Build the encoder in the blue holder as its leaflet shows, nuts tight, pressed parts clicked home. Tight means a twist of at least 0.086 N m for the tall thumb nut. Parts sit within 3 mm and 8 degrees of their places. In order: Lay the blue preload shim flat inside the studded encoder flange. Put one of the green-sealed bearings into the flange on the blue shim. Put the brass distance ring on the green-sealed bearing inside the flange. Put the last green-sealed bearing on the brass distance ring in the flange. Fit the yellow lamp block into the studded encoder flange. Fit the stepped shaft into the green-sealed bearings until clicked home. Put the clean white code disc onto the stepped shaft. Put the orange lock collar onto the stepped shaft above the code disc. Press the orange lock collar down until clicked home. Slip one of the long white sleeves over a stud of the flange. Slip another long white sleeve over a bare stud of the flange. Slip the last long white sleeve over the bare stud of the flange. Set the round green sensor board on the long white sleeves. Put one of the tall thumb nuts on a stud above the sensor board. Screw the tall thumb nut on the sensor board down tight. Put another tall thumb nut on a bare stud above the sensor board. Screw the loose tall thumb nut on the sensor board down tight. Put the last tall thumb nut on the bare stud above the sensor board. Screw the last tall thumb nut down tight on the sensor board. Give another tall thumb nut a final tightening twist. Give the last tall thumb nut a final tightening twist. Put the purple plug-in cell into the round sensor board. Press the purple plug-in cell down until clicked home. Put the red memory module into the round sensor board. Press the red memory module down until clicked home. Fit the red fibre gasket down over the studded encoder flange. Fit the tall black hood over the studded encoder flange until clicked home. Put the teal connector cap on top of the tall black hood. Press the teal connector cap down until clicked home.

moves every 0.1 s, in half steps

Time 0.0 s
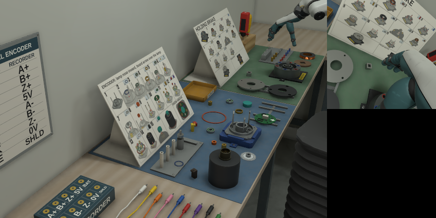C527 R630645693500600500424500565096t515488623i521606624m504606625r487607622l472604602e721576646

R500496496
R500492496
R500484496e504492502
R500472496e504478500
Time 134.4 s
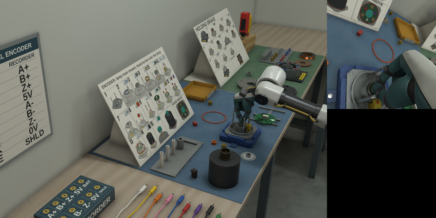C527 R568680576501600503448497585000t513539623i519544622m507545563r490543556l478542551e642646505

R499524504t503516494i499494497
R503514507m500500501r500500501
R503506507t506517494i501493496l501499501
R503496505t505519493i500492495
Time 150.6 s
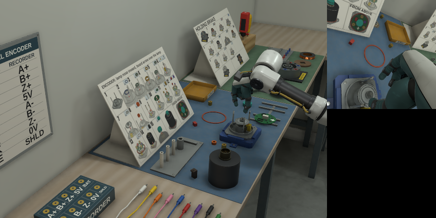C527 R565666575502600502455499590023t515520624i515571625m507544574r490540567l479539559e637645507

R475498483500514502500t500501500i500496500r500500499
R472502485500514502500t501514497i502483496m500500498r500500497l500500499
R474510485500514500500t500506499i500495499m499500500r500500499l500500501
R474514485500514500500t501519495i502485495m500500498r500501498l500500499
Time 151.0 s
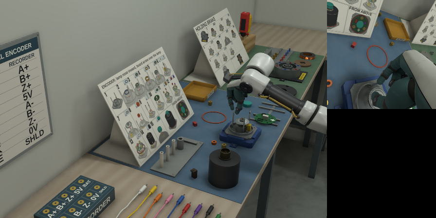C527 R561667573502600502464499593008t516529623i516559623m506544573r490540565l479539559e628646502

R474520485500516500500t500495501i499510502m500500501r500500501l500500501
R472522485500516502500m500500501
R469528482500518502500i498512503
R467530480500520502500
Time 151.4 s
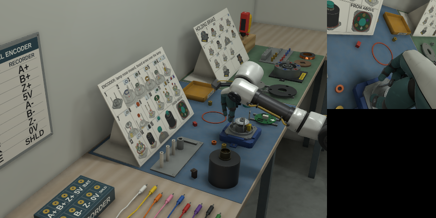C527 R554674569501600501477500597016t515525624i515569625m506544574r490540566l478539560e620647496

R465530480500520502500
R465530480500520500500
R471524483500518500500
R474522485500514502500
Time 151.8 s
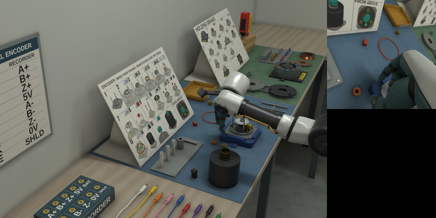C527 R547680566501600500490500600018t515524624i515569625m506544574r490540566l478539560e612645491

R480520488500512502500
R484520487500510500500
R490518490500506500500
R493516493500504500500
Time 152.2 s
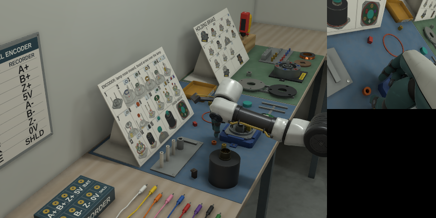C527 R544685564500600500496500600018t515524624i515569625m506544574r490540566l478539560e607644489

R497514495
R498508498
R500502498
R502498498
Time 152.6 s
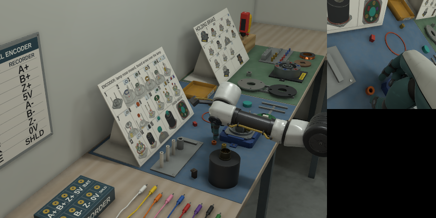C527 R543687564500600500497500600018t515524624i515569625m506544574r490540566l478539560e607644489

hold
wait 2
R500508498
R501522496502500502500
R503530496
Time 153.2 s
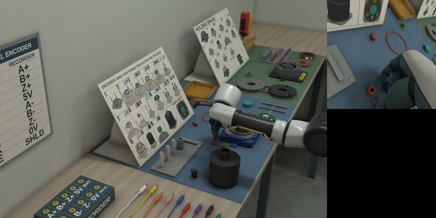C527 R543690564500600500497500600018t515524624i515569625m506544574r490540566l478539560e607644489

R503528496
R500520498
R500512498
R500504498
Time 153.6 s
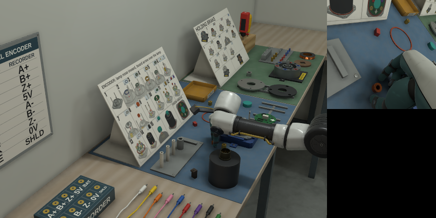C527 R543695564499600500497500600018t515524624i515569625m506544574r490540566l478539560e607644488

hold
hold
Rt500511500i501489500
hold
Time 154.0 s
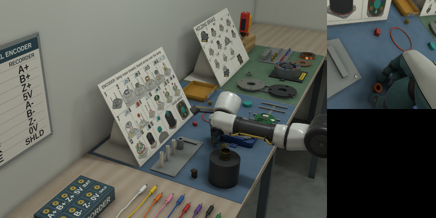C527 R543695564499600501497499600011t515529624i515566626m506544574r490540566l478539560e608644488

Rt499503500i500495500
Rt500505499i501493498m500500499r500500499l501500499
Rt501509497i502489496m500500497r500500497l501500497
Rt501512497i502487496
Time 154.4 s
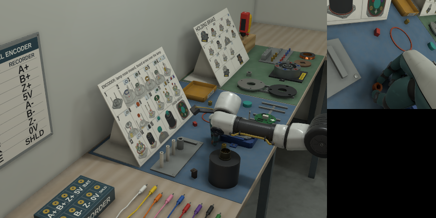C527 R543695564499600501497499600005t515533624i516561625m506544572r490540564l479539558e608644488

Rt501510497m500500497r500500497l501500497
Ri501489497m500500497r500500497l501500498
R501490496m500500497l501500498
R501472496m500500497r500500497l500500498
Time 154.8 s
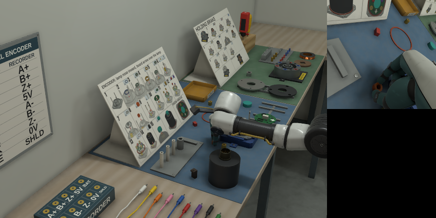C527 R543695564499600500497500600004t515533624i515561625m506544569r490540561l479539555e608644488

R508450501500496500500
R521434508500488500500m500500497r500501497l500500498
R542426518500478500500
R558420527500468500500
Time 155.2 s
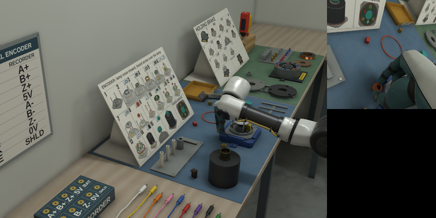C527 R549682567499600500486500599004t515533624i515561625m506544566r490540558l479539553e613646491

R566418530500462500500m500500497r500501499l500501499
R564422528500462500500
R557436522500466500500
R547458519500472500500m500501499r499501499l500501499
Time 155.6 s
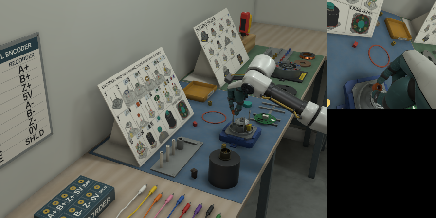C527 R562668573499600500461499592004t515533624i515561625m507544563r490541557l478540552e630646502

R542484516500476500500
R538506515500478500500
R530522512498482500500r500502499l500501499
R519530507500490500500
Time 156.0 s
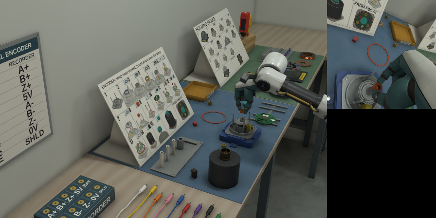C527 R569670576500600500448500586005t515533624i515561625m507545562r490543556l478542551e644644509

R508524501500496500500
hold
hold
R498498498
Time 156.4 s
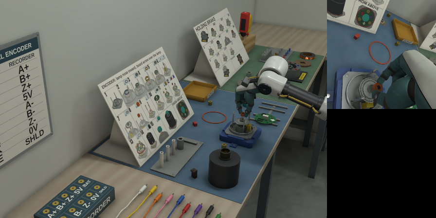C527 R569673576500600500448500585005t515533624i515561625m507545562r490543556l478542550e645644509

hold
hold
R498500498504500503500
R498504500506500503500
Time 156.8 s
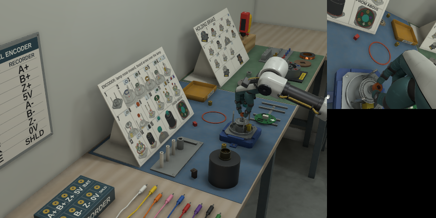C527 R569673576498600501448498585005t515533624i515561625m507545562r490543556l478542550e645644508

R500506498504500503500
R500506498
R500504498
R500504498
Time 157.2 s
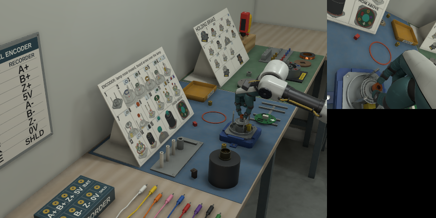C527 R569675576498600502448497585005t515533624i515561625m507545562r490543556l478542550e646645507

R500504498
R500504498
hold
R498498498
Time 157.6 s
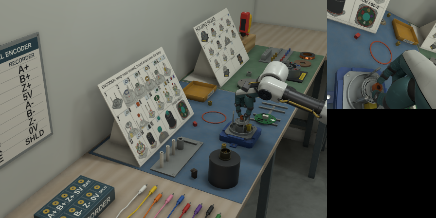C527 R569676577498600502448497585005t515533624i515561625m507545562r490543556l478542550e646645507

hold
hold
hold
Rt500505499i501495499
Rt499500500i500499500
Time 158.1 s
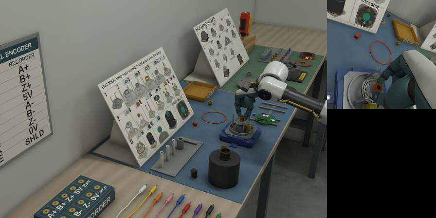C527 R569676576498600502448497585006t515533624i516561626m507545562r490543556l478542550e646645507

Rt500498500i500502500
R500498498t500496500i499504500
hold
Ri500503500m500500501
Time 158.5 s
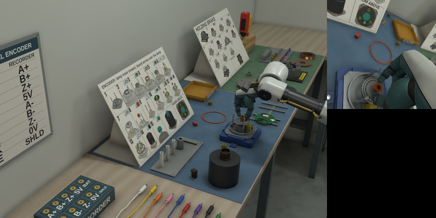C527 R569676577498600502448497585012t515529624i515565626m507545563r490543556l478542550e646645507

Rm500500502r500499502l500499501
Rm500499507r500498506l501498505
R500492498t501499500m500499505r500498504l501497505
R500488498498500498500m500499507r500498506l501499506
R498484498m500500505r500499505
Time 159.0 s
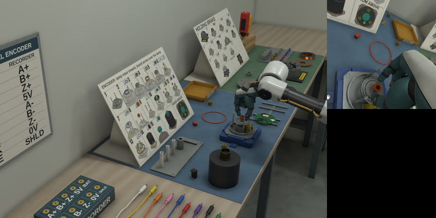C527 R569676577498600502448497585012t515528624i515566626m507544568r490541560l478539555e646645507

R498482498498500498500t500499500m500500505r500499505l500500503
R500486498498500498500r500500502
Rr500500501l500500501
hold
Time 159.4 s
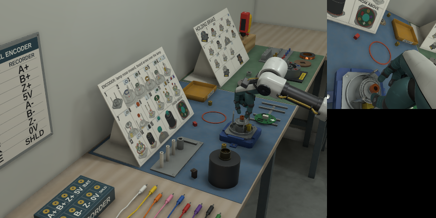C527 R569674577500600500448500585013t515527624i515566626m507544574r490540566l478539559e645644508

hold
Rt500504500i500494500
hold
Ri500494500
Rt500503500i501494500
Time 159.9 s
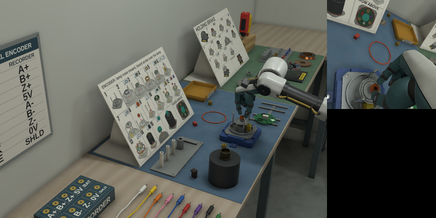C527 R569674577500600500448500585006t515531624i516560626m507544574r490540566l478539559e645644508

Rt500503500i501494500
Rt500503501i501494500
Rt500504500i501494499
Rt499504500
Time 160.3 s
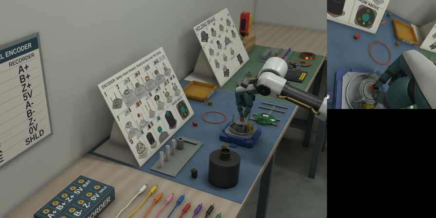C527 R569674577500600500448500585000t516535625i517552625m507544574r490540566l478539559e645644508

Rt499506500
Ri500499500
Rt500505500
R500498498t501503499
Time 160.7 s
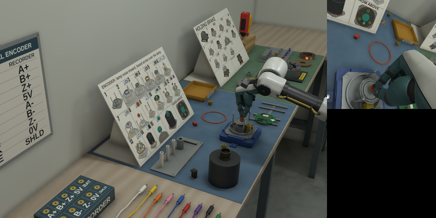C527 R569674577500600500448500585000t515539625i517552626m507544574r490540566l478539559e645644508

R500502498t501508497i501493497m500500499r500500499l501500499
R500506498t501513495i502487495m500500497r500500497l501500497
R500510498t501505499i501495499
R500516498t501509497i501491497m500500497r500500497
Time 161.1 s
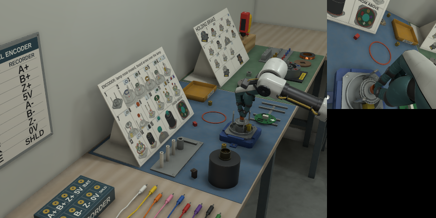C527 R569674577499600501448499585000t514540624i517551625m507544571r490540563l479539556e645644508

R500520498t502515495i502486495m500500497r500500497l500500498
R502524498498500498500m500500497l500500498
R503528496m500500497r500500497l501501498
R503534496m500500497r500500497l501501498
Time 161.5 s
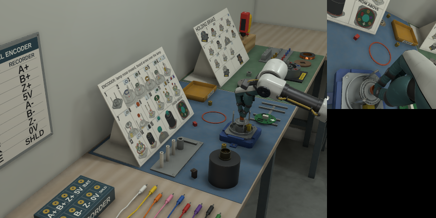C527 R569674577499600502447498585000t514539625i517549625m507544568r490540560l479540554e644644508

R503536496m500500497l500501498
Rm500500497r500501498l500500498
R503532496l500501498
R503524496m500501498r500501499
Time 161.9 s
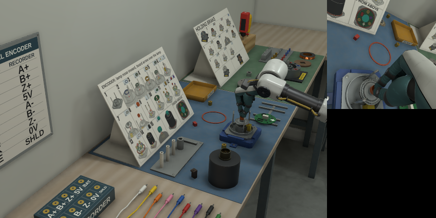C527 R569674577498600502448498585000t514539625i517549625m507544564r490541557l479541552e644644508

R503516496
R503506494r499501499
R503494494
R503484494r499501499
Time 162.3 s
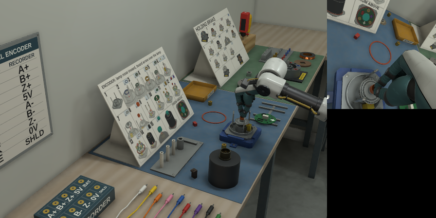C527 R569674577500600500448500585000t514540625i517549625m507545563r490542557l479542551e645644508

R501472496t502508498i501496499r500501500
R499466496t502509498i501495499m500499503r500500502l500499502
R499468496t502511497i501492497m500499504r500500503l500499503
R501474496t502513496i502489496m500500502r500500502l500499502
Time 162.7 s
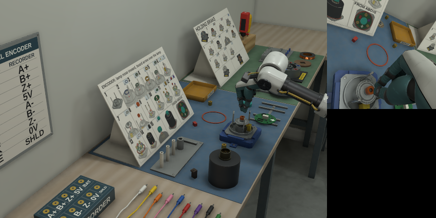C527 R569668576500600500448500585000t514540625i517550625m507544566r490542559l478541553e645643510

R500482498t501504499i500499500m500500502r500500502l501500502
Rt501503499i500501500m500500504r500499503l501499503
Rt501505499i499499500m500499505r500499504l501499504
Ri500498499l500499503
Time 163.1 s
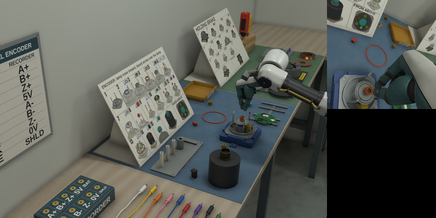C527 R569667577500600500448500585000t514540625i517551626m507543570r490541563l479539557e645643510

Rt501506498i500497499m500500502r500499502
Rt501506498i501495499
R498496498m500500499r500500499l500500499
R495492495500498500500t501501499i500499499m499500500r500501500l501500500
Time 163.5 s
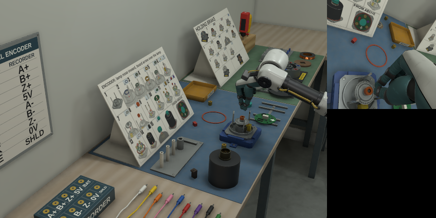C527 R569667577500600500447500585000t514541625i517551625m507543571r490540563l478539557e644643510

R486490487500494500500t501492500i499509501m500500502r500500501l501500501
R468492476500486500500t501487499i498516500m500500503r500500502l500500502
R448498462500480500500t501488499i498517500r500500502l500500502
R422504446500470500500i499510499r500500502
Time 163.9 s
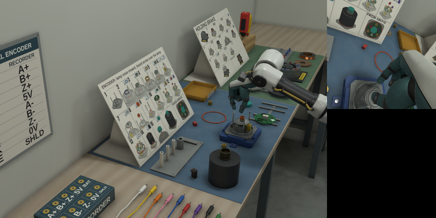C527 R561667571500600500438500579011t515528624i515565626m506543574r490541565l479539559e639644508

R402508432500460500500t500497500
R390510424502454500500i500501500
R384508419502452500500
R383508416500452500500
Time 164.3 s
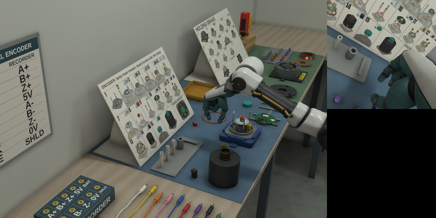C527 R538669555500600500416500555014t515527624i515567626m506543574r490541566l479539560e620646497

R383508416500450500500
R383508418500450502500
R383508416500452502500
R388508421500454502500
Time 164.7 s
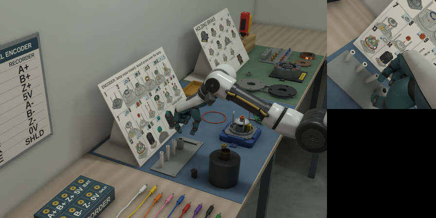C527 R513672538500600500403500522014t515527624i515567626m506543574r490541566l479539560e601640488

R397506427500458500500
R419506441500466500500
R441506455502474502500
R466514472502484502500
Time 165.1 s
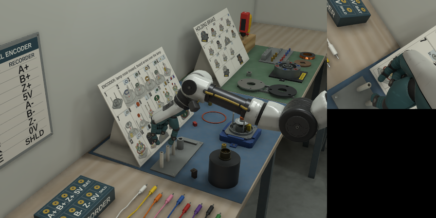C527 R497674527500600500400500499014t515527624i515567626m506543574r490541566l479539560e588630485

R484520485500492502500
R495514495
hold
R500496498
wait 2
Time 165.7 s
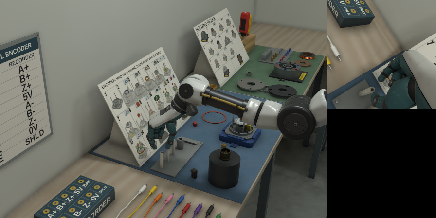C527 R496677527500600500400500497014t515527624i515567626m506543574r490541566l479539560e586628485

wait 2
R503498496
hold
R503496496
hold
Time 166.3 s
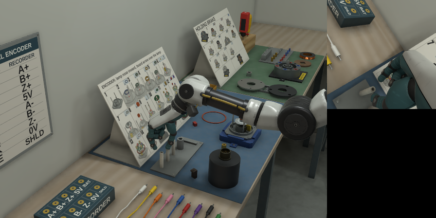C527 R496677526500600500400500497014t515527624i515567626m506543574r490541566l479539560e586629485

hold
hold
R503508496
R503520496
R503526496500500498500
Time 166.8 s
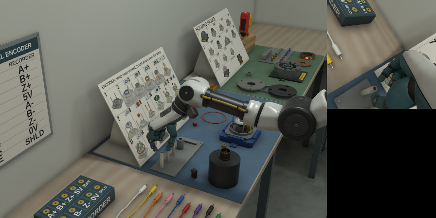C527 R496679526500600500400500497014t515527624i515567626m506543574r490541566l479539560e586629485

R502522498
R500514498
R501510496
hold
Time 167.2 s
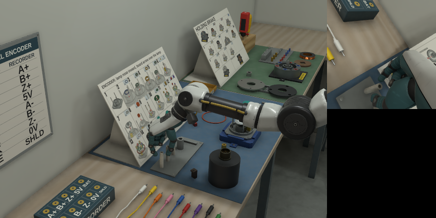C527 R496683526501600500400501497014t515527624i515567626m506543574r490541566l479539560e586628485

hold
hold
Rt500504500i500495500
hold
Rt500504500i500495500
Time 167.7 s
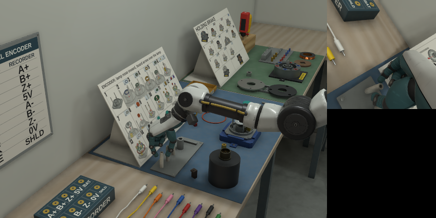C527 R497684526501600500400501497009t515529624i515563626m506543574r490541566l479539560e586628485

Rt500504500i500494500
Ri501495500
Rt500503500
Rt500504500i500498500
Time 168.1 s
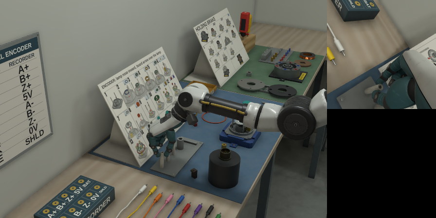C527 R497684526501600500400501497003t515533624i516558626m506543574r490541566l479539560e586628485

Rt500504500
Rt501502499i501495498r500500499
Rt501505498i502490496m500500498r500500497l500500498
Rt501507497i502489496m500500497l501500497
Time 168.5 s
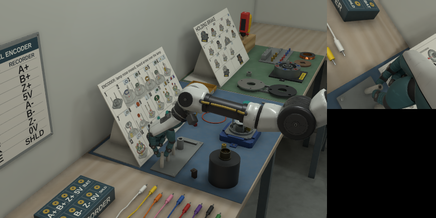C527 R497684526501600500400501497001t515533624i516556625m506543574r490541565l479539559e586628485

Ri501492498m500500497r500500497
R502494498t501509498m500500497r500500497l501501497
R502482498t501508498m500500497r500500497
R502466498i501492497m500500497r500500497l500500498
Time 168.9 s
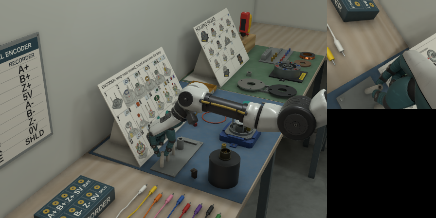C527 R497683526500600500400500497001t515534624i516556626m506544570r490540562l479540556e586629485

R503452496m500500497r500500497l500500498
R504446499
R513442506m500500497r500501497l500501498
R525440519500498500500
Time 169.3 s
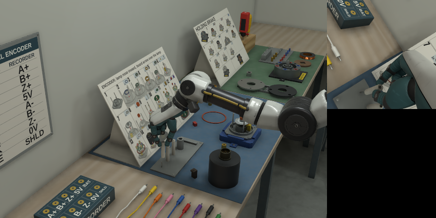C527 R498672527500600500400500497001t515534624i516555625m507544566r490541558l479540553e587629485

R541448532500496500500m500500497l500501498
R557458545500496500500
R577470560500494500500m500501498r499501499l500501499
R589476571500492500500
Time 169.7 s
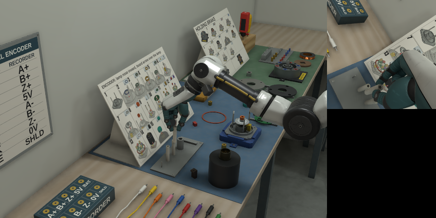C527 R509664536500600500400500494001t515534624i516555625m507544563r490541557l478541551e594633492

R600478579500492500500
R601478581500492500500
R603478583498492498500
R605478584498492498500
